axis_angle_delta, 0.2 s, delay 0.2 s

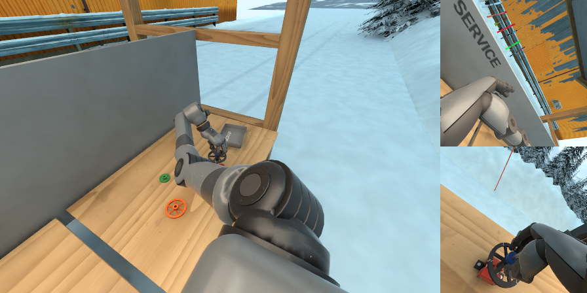R 396 -614 144, -1 0 -100, -100 7 1, 30, tips 17 23 124, 26 70 124, 6 70 124, -13 40 66. L 533 320 628, 31 -95 10, -92 -27 30, 96, tips 17 13 122, 29 -106 123, 6 -107 125, -18 -107 121. Base. Head -62 41. Camera 90 -74 706, 36 -67 -65, -88 -47 0

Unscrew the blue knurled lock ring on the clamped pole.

right position: 0.0 0.0 0.0; rotation: 0.05 0.05 1.00 0.5; gripper: 1.9; thumb: 0.0 0.8 0.0; index: -0.1 -0.7 0.0; middle: 0.0 -0.8 0.0; ring: 0.0 0.0 0.0
left position: 0.0 0.0 0.0; thumb: 0.0 0.0 0.0
base: 0.0 0.0 0.0
